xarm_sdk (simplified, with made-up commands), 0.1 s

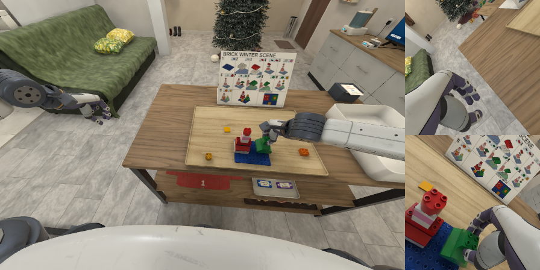R 501 -242 895, 1 0 -100, 100 -2 1, 25, tips 13 26 124, 23 65 124, 6 66 123, -10 43 56, -22 41 51. L 467 430 991, 0 0 -100, -99 17 0, 16, tips 15 -31 124, 24 -62 126, 6 -62 125, -10 -40 66, -22 -39 60. Base. Head 5 51. Camera 123 7 1364, 62 5 -78, 9 -100 0
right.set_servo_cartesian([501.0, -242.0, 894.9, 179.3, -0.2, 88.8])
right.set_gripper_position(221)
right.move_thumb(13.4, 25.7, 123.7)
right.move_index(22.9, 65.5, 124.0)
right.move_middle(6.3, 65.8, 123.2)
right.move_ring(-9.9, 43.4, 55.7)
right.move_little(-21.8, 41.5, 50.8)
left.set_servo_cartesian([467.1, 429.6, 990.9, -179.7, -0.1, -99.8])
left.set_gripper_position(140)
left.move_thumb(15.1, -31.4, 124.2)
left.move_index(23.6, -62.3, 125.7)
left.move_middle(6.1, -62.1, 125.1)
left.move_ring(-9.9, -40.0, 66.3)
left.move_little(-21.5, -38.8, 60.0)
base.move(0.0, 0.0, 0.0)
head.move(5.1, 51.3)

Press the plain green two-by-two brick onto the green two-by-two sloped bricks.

right.set_servo_cartesian([499.8, -242.0, 888.9, 180.1, -0.1, 88.9])
right.set_gripper_position(87)
right.move_thumb(18.4, 58.7, 111.7)
right.move_index(21.9, 51.5, 120.0)
right.move_middle(5.3, 52.9, 118.2)
right.move_ring(-10.0, 43.7, 55.5)
right.move_little(-21.1, 40.6, 51.3)
left.set_servo_cartesian([468.7, 422.8, 988.9, -179.8, -0.1, -99.8])
left.set_gripper_position(208)
left.move_thumb(15.1, -25.4, 124.2)
left.move_index(23.6, -68.3, 125.7)
left.move_middle(6.1, -68.1, 125.1)
left.move_ring(-9.9, -40.0, 66.4)
left.move_little(-21.4, -39.4, 59.7)
base.move(0.0, -0.1, 0.0)
